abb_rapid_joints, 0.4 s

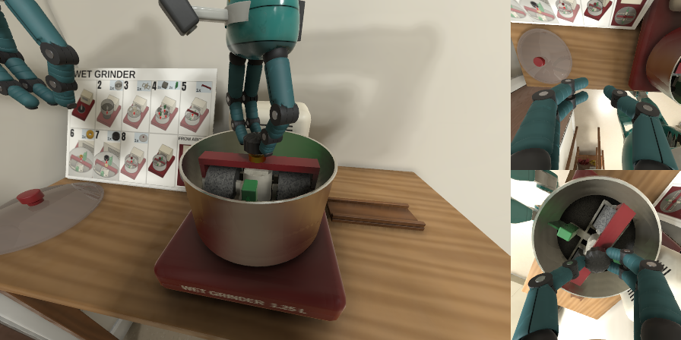R joints 97 39 -70 106 -90 91 -118, 405 -16 194, 0 0 -100, 91 42 0, 27, tips 0 -22 144, 12 22 146, -12 23 146. L joints 90 75 -63 112 -82 93 -44, 438 244 243, 1 0 -100, -21 -98 0, 22, tips 0 20 146, 12 -19 147, -12 -19 146. Torso joints 465. Base. Head -2 32. Camera 197 -4 275, 85 -4 -53, -4 -100 0
T_ROB_R: MoveAbsJ [96.6,39.1,-70.2,106.0,-89.6,91.4,-117.5], vmax, fine, tool0;
T_ROB_R: g_MoveTo 27.4;
T_ROB_R: Set_thumb [0.0,-22.0,144.3];
T_ROB_R: Set_index [11.5,22.4,145.9];
T_ROB_R: Set_middle [-11.5,22.7,145.9];
T_ROB_L: MoveAbsJ [89.5,74.8,-63.3,112.1,-81.8,93.0,-43.8], vmax, fine, tool0;
T_ROB_L: g_MoveTo 21.8;
T_ROB_L: Set_thumb [0.0,20.0,145.9];
T_ROB_L: Set_index [11.5,-18.9,146.6];
T_ROB_L: Set_middle [-11.5,-18.8,146.5];
Set_torso [465.0];
Set_base [0.0,0.0,0.0];
Set_head [-2.4,32.0];

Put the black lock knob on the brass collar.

T_ROB_R: MoveAbsJ [97.0,39.3,-70.9,106.0,-89.0,90.6,-68.7], vmax, fine, tool0;
T_ROB_R: g_MoveTo 12.9;
T_ROB_R: Set_thumb [0.0,8.2,130.1];
T_ROB_R: Set_index [11.5,-4.5,135.1];
T_ROB_R: Set_middle [-11.5,-5.2,135.0];
T_ROB_L: MoveAbsJ [89.6,74.8,-63.2,112.2,-81.8,93.0,-43.7], vmax, fine, tool0;
T_ROB_L: g_MoveTo 21.7;
T_ROB_L: Set_thumb [0.0,20.8,145.5];
T_ROB_L: Set_index [11.5,-18.7,146.9];
T_ROB_L: Set_middle [-11.5,-18.6,146.8];
Set_base [0.0,0.1,0.0];
